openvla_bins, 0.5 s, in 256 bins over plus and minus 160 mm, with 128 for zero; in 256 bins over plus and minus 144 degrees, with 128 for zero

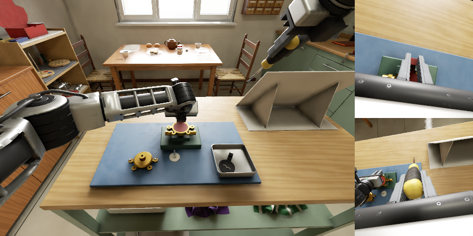R 257 -167 361, -7 25 97, 99 -8 9, 29. L 11 -9 594, -2 24 97, 100 -2 2, 14. Base. Head -6 40. Camera 478, 0 -76 -65

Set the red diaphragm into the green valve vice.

128 128 128 128 128 128 44 128 127 127 128 128 128 60 128 128 128 128 128
